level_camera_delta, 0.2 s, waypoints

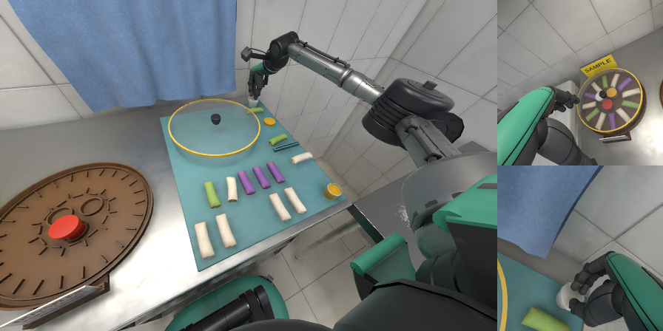R 60 330 630, -1 100 0, -35 0 94, 11, tips 15 34 124, 23 59 125, 6 60 125, -10 40 66, -21 39 59. L -535 89 -79, 0 100 0, 71 0 -71, 96, tips 15 12 123, 21 -106 124, 4 -106 125, -13 -107 122, -28 -104 102. Base. Head -26 38. Camera 388, 8 77 63, 99 -11 0

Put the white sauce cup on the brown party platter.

R500508500500500500499t500497501i500503501m500501501r500500501l500500501 L500500500 B500500500
